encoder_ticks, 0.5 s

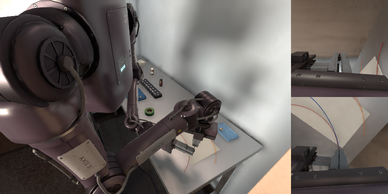R joints 4 -1 -41 103 12 -104 -45, 385 17 917, 2 4 -100, 96 -27 0, 0. L joints -1 26 -83 88 61 12 -72, 363 -14 903, 91 -42 0, 5 11 -99, 8. Torso joints 846. Base. Camera 242 -362 1407, -12 81 -58, 99 13 -3
2090,2041,1587,3215,2187,866,1531,0,2038,2343,1109,3053,2737,2187,1230,8,846,0,0,2048

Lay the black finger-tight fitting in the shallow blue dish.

2070,2045,1603,3234,2195,874,1530,4,2038,2343,1109,3053,2737,2187,1230,0,846,0,0,2048
